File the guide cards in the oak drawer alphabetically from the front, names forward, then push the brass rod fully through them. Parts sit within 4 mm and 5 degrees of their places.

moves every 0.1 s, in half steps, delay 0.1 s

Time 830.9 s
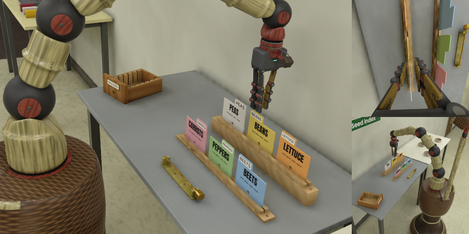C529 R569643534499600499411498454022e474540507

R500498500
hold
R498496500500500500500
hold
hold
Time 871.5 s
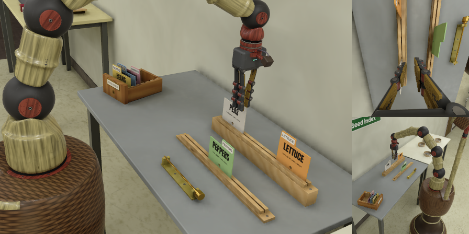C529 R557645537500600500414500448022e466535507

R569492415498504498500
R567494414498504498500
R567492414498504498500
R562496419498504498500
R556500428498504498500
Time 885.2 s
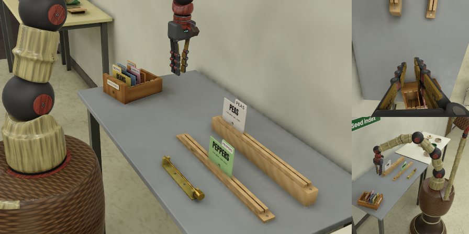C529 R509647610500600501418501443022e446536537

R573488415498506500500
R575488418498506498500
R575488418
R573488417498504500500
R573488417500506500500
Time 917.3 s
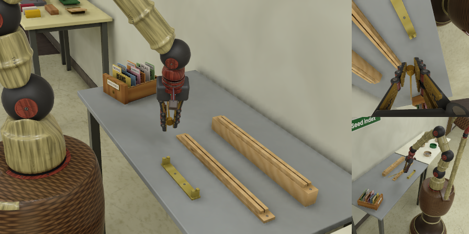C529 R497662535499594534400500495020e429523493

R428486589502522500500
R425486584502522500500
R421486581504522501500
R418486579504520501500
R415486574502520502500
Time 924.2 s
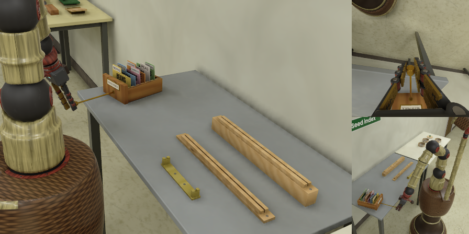C529 R403687609525594523432500573020e397535535

R508496502500500502500
R508496502
R506498501
R505498503
R505498503498500502500
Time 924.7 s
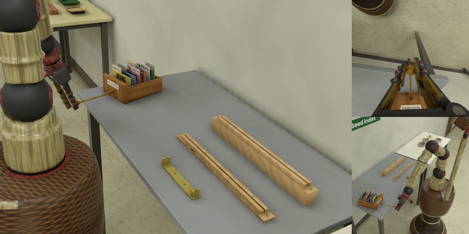C529 R404687610524594523432499573020e398535536

R507498504
R507498504
R507496504
R506496501500500502500
R508498502
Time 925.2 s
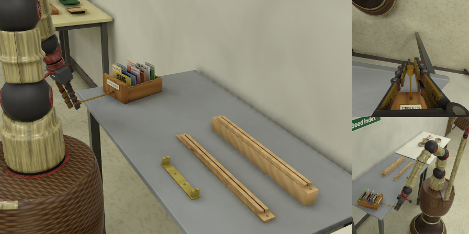C529 R406687611523595522432500573020e398535538

R508498502
R507496504
R505496503
R505496503
R504498501500500502500
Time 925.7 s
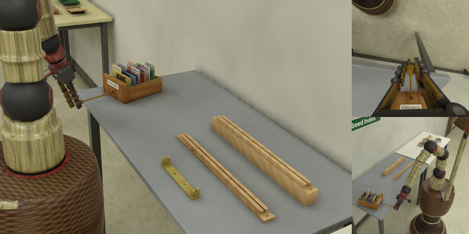C529 R407687612523595522431500573020e399535539

hold
hold
hold
R504496501
hold
R505498503498500502500
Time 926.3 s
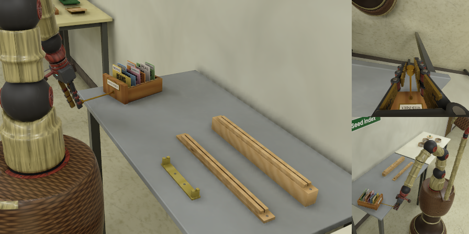C529 R408687613522595522431499573020e399535539

R508498502
R507498504
R508498502
R505498503500500502500
R505498503
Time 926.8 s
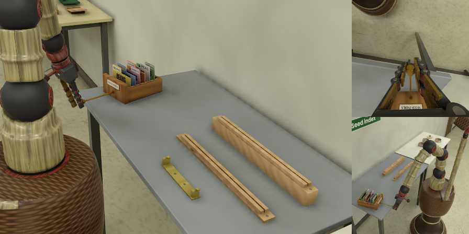C529 R409687614522595521431500573020e400535540

R507498504
R508498502
R508498502500500502500
R507496504
R507496504
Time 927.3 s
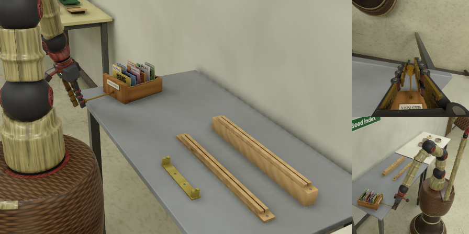C529 R410687615521596520431499573020e401535542

R507496504500500502500
R507498504
R507498504
R507498504498500502500
R509496504
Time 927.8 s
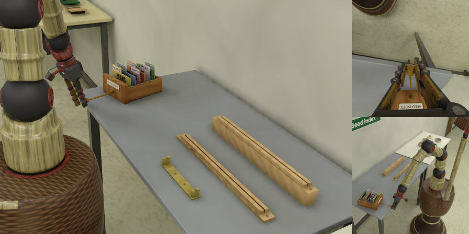C529 R412687617520596520431499573020e402535543

R509498504
R509498504
R507496504500500502500
R507496504
R509496504
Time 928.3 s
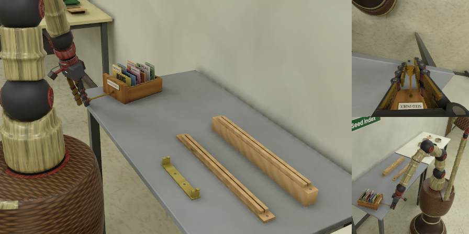C529 R414687618519596519431499573020e403535544

R509498504
R509498504498500502500
R509498504
R509498506
R509496506500500502500
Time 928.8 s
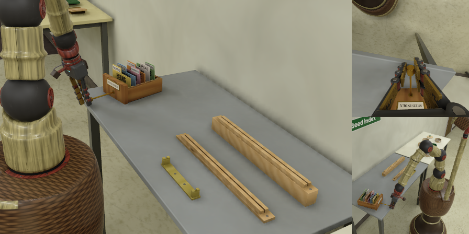C529 R416687620518597518431500572020e404536546

R509496506
R509496506
R509498506
R507498504500500502500
R509498504
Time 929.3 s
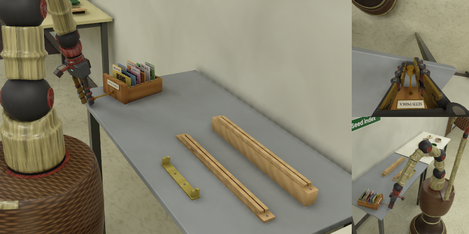C529 R418687621518597517431500573020e406536547

R509496506
R511496506500500502500
R509496506
R509498506498500502500
R509498506
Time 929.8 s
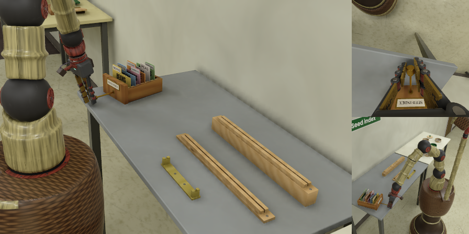C529 R420687623516597517431499573020e407536548

R511498506
R511496506500498502500
R511496506
R509498506500500502500
R509498506500500502500
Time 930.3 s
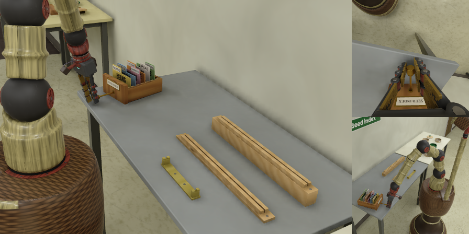C529 R422687625515598515431499572020e408537550

R509498506
R511496506500500502500
R511496506
R511496506500500502500
R509498506
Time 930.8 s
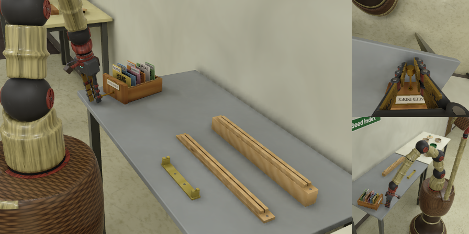C529 R424687627514598515431499572020e410538551

hold
hold
R502496498
hold
hold
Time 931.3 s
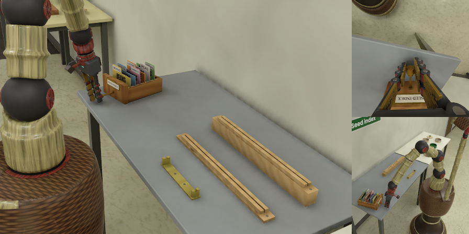C529 R425687628514598514431499572020e411538552

R504498501498500502500
R507498504
R509498506
R509496506
R507496504
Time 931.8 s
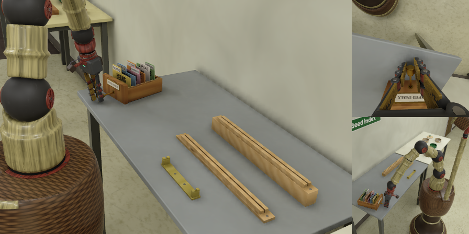C529 R426687629513598513431500572020e411539553

R507496504
R509498504
R509498506
R509498506
R507498504
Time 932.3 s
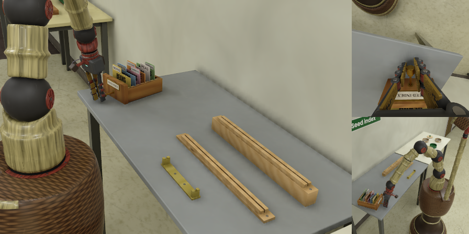C529 R428687630513598513431499572020e412539554

R507496504
R507496504
R507496504
R507498504500500502500
R507496504
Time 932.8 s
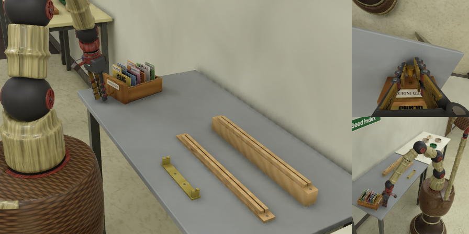C529 R430687632513598513431499572020e413540555

R507496504
R507496504
R507498504
R507498504
R507496504
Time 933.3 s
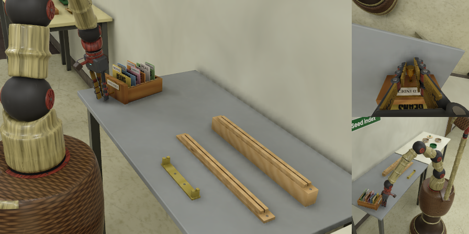C529 R431687633512598513431499572020e414540555

R507496504
R509496504
R507498504
R507498504
R507496504
